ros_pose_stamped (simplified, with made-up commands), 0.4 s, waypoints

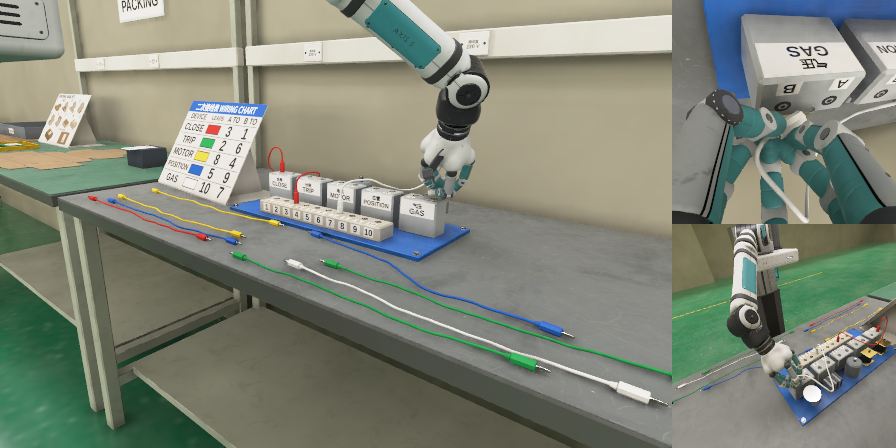R 778 -309 109, 44 31 -84, 63 57 53, 10, tips 0 -11 139, 4 12 141, -11 9 141, -14 -3 141, -9 -12 147. Camera -80 -672 302, 77 57 -29, 59 -80 2
pose: {position: {x: 0.7782, y: -0.3094, z: 0.1091}, orientation: {x: 0.397, y: 0.874, z: 0.241, w: 0.140}}
gripper: {position: 0.0098}
thumb: {thumb_x: 0.0000, thumb_y: -0.0111, thumb_z: 0.1389}
index: {index_x: 0.0035, index_y: 0.0116, index_z: 0.1408}
middle: {middle_x: -0.0107, middle_y: 0.0089, middle_z: 0.1409}
ring: {ring_x: -0.0136, ring_y: -0.0026, ring_z: 0.1408}
little: {little_x: -0.0092, little_y: -0.0116, little_z: 0.1471}

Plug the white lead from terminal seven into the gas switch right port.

pose: {position: {x: 0.7548, y: -0.3409, z: 0.1343}, orientation: {x: 0.342, y: 0.912, z: 0.185, w: 0.135}}
gripper: {position: 0.0134}
thumb: {thumb_x: 0.0000, thumb_y: -0.0055, thumb_z: 0.1359}
index: {index_x: -0.0204, index_y: 0.0066, index_z: 0.1235}
middle: {middle_x: -0.0130, middle_y: -0.0172, middle_z: 0.1239}
ring: {ring_x: 0.0095, ring_y: -0.0128, ring_z: 0.1253}
little: {little_x: 0.0206, little_y: 0.0092, little_z: 0.1212}
